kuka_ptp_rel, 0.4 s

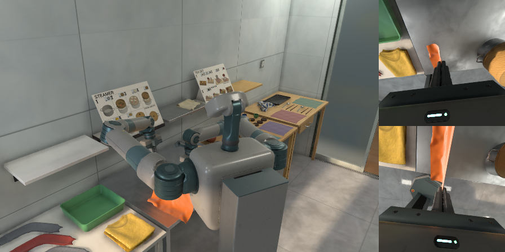R joints 84 19 -88 125 85 -93 -100, 429 -17 222, 0 0 -100, 43 -90 0, 2. L joints 97 20 -109 73 116 -80 -107, 662 94 219, -23 -11 -97, 43 -90 0, 2. Torso joints 794. Base. Camera -769 562 1126, 83 -39 -40, -42 -91 1

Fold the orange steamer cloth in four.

R: PTP_REL {A1 -2.18, A2 4.17, A3 -2.22, A4 -0.21, A5 -3.73, A6 1.23, A7 -4.28}
R: GRIP(0.0)
L: PTP_REL {A1 -2.55, A2 -5.04, A3 -0.80, A4 -6.18, A5 -0.46, A6 1.33, A7 -1.08}
L: GRIP(0.2)
